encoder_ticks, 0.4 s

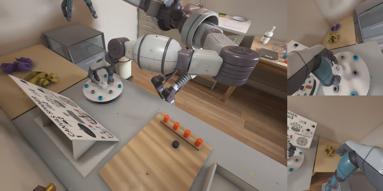R joints 147 42 -81 106 78 -91 63, 748 -105 1159, 0 0 -100, 100 0 0, 119, tips 21 -14 152, 30 130 154, 6 130 155. L joints -41 123 76 111 81 -50 24, 758 179 910, 2 0 -100, -82 57 -2, 46, tips 21 -25 153, 34 -91 155, 9 -92 154. Torso joints 293. Camera 861 782 1405, -37 -58 -72, -87 48 6
3716,2524,1124,3255,2937,1008,2767,119,21,-14,152,30,130,154,6,130,155,1587,3445,2918,3316,2975,1478,2320,46,21,-25,153,34,-91,155,9,-92,154,293

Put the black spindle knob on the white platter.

3715,2525,1124,3256,2936,1009,2768,119,21,-14,152,30,130,154,6,130,155,1600,3335,2934,3338,3060,1452,2179,44,21,-26,153,34,-89,155,9,-91,154,293
